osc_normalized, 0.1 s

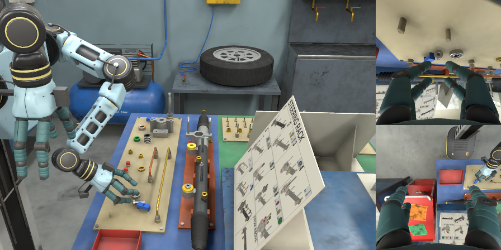R 308 -362 411, 0 0 -100, 0 100 0, 112, tips 19 -66 131, 19 66 131, -19 66 131, -19 -66 131. L 362 -36 56, 73 21 -65, -27 96 0, 25, tips 18 20 131, 19 -20 131, -19 -21 131, -19 21 131. Base. Camera 594 -893 757, -5 88 -47, 100 6 0

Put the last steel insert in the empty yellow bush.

[0.000, 0.000, 0.000, 0.000, 0.000, 0.000, -1.00, 0.000, 0.000, 0.000, 0.000, 0.000, 0.000, 0.000, 0.000, 0.000, 0.000, 0.000, 0.000, 0.003, 0.002, -0.014, 0.000, 0.000, 0.000, 0.56, 0.000, 0.000, 0.000, 0.000, 0.000, 0.000, 0.000, 0.000, 0.000, 0.000, 0.000, 0.000, 0.000, 0.000, 0.000]
